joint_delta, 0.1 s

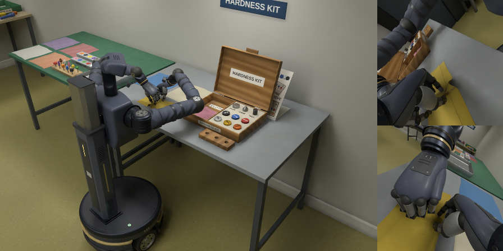R joints 89 18 -79 86 114 -71 -24, 460 71 16, -21 -1 -98, -6 100 1, 8, tips 15 30 125, 15 63 126, 7 44 74, -10 40 66, -22 39 60. L joints 102 52 -90 132 95 -53 -8, 390 66 16, 21 0 -98, -7 100 -1, 4, tips 14 -33 125, 15 -60 126, 6 -43 74, -10 -40 66, -22 -39 59. Torso joints 447. Base. Camera -859 -1468 1123, 60 59 -55, 69 -72 -1

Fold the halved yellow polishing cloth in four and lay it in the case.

R498500499499499500499493t500505500i501494500m500500500l500500500 L497500498499499501498496t501493499i501507499m500500500r500500500l500500500 B500500500
